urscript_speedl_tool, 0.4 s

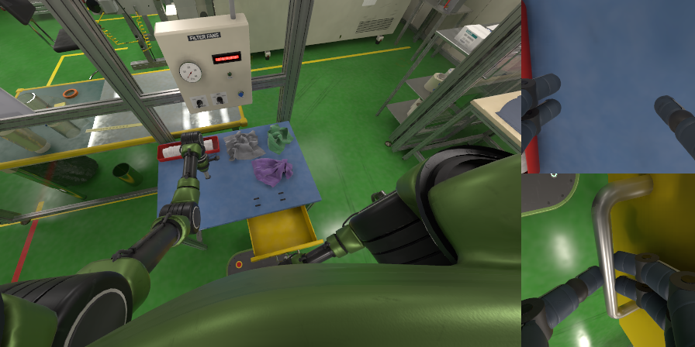R 148 1020 32, 10 87 48, -21 -45 87, 5, tips 0 -11 144, 12 11 147, -12 12 147. L -286 836 474, -8 95 29, 25 30 -92, 77, tips 0 48 146, 12 -46 146, -12 -47 147. Base. Camera 1734, 0 88 47, 100 0 0

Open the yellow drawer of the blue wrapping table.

speedl(in_tool([0.000, -0.009, 0.001, 0.04, 0.00, 0.01]), a=5) # right
rq_move(236) # right
set_thumb([0.000, -0.074, 0.040]) # right
set_index([0.000, 0.066, 0.030]) # right
set_middle([0.000, 0.069, 0.032]) # right
speedl(in_tool([0.000, 0.000, 0.000, 0.00, 0.00, 0.00]), a=5) # left
rq_move(100) # left
set_thumb([0.000, 0.000, 0.000]) # left
set_index([0.000, 0.000, 0.000]) # left
set_middle([0.000, 0.000, 0.000]) # left
set_base([0.000, 0.000, 0.000])
